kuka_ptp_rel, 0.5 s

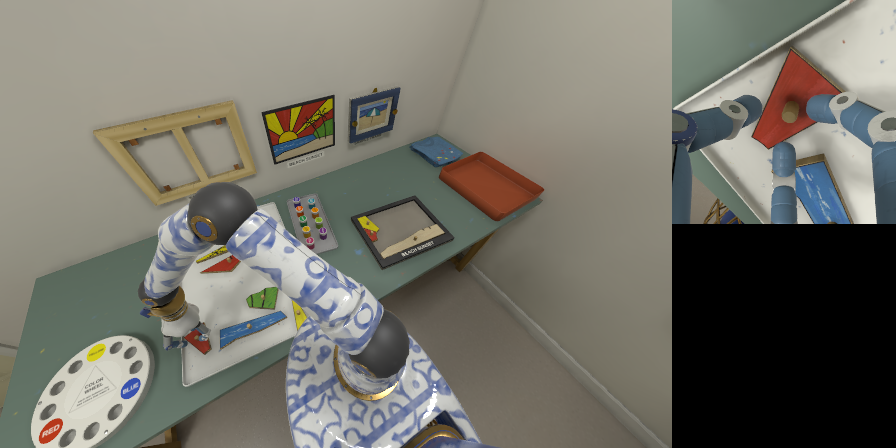R joints -29 50 25 98 -16 32 124, 370 399 54, -8 17 -98, 41 -89 -19, 36, tips 0 -26 147, 23 13 147, -22 13 147. Torso joints 582. Base. Head -29 51. Camera 7 114 801, 55 -31 -78, -48 -87 0

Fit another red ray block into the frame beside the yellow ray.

PTP_REL {A1 -0.72, A2 2.20, A3 -1.31, A4 -0.29, A5 -0.23, A6 -2.14, A7 0.16}
GRIP(17.3)
SET_thumb({thumb_x 0.0, thumb_y 6.9, thumb_z 0.0})
SET_index({index_x -5.8, index_y -2.2, index_z 0.1})
SET_middle({middle_x 6.0, middle_y -3.3, middle_z 0.1})
